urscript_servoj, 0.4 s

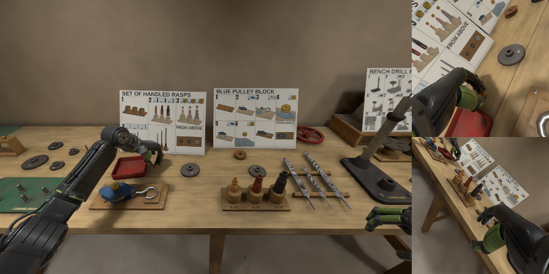R joints -20 38 67 127 94 -98 -29, 270 -420 116, 22 12 -97, 84 48 25, 48, tips 15 16 124, 24 78 125, 6 79 125, -10 41 65, -21 39 60. L joints 52 30 -32 78 55 -76 -12, 612 206 35, 0 0 -100, -83 56 0, 10, tips 15 -33 124, 24 -59 125, 6 -58 126, -10 -40 61, -21 -39 55. Torso joints 331. Base. Camera 109 -2 518, 82 -1 -57, -2 -100 0
servoj([-0.3494, 0.6662, 1.1677, 2.2219, 1.6323, -1.7121, -0.5048]) # right
rq_move(128) # right
set_thumb([0.015, 0.016, 0.124]) # right
set_index([0.024, 0.078, 0.125]) # right
set_middle([0.006, 0.079, 0.125]) # right
set_ring([-0.010, 0.041, 0.065]) # right
set_little([-0.021, 0.039, 0.060]) # right
servoj([0.9150, 0.5210, -0.5637, 1.3536, 0.9636, -1.3291, -0.2048]) # left
rq_move(227) # left
set_thumb([0.015, -0.033, 0.124]) # left
set_index([0.024, -0.059, 0.125]) # left
set_middle([0.006, -0.058, 0.126]) # left
set_ring([-0.010, -0.040, 0.061]) # left
set_little([-0.021, -0.039, 0.055]) # left
set_torso([0.331])
set_base([0.000, 0.000, 0.0000])

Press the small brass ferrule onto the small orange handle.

set_little([-0.021, 0.039, 0.059]) # right
servoj([1.0375, 0.5054, -0.5587, 1.4205, 0.9785, -1.4824, -0.1081]) # left
rq_move(255) # left
set_thumb([0.016, -0.045, 0.121]) # left
set_index([0.023, -0.053, 0.124]) # left
set_middle([0.006, -0.052, 0.123]) # left
set_ring([-0.010, -0.041, 0.057]) # left
set_little([-0.021, -0.039, 0.052]) # left
